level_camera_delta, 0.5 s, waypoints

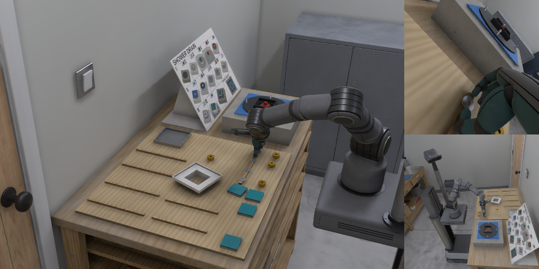R 211 931 1482, 0 100 2, 35 -2 94, 14, tips 14 21 90, 14 59 91, 5 37 62. Base. Camera 947, 1 50 86, 100 -2 0

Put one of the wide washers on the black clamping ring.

R500501500500500500493t500505500i501494500m500500500 B500500500
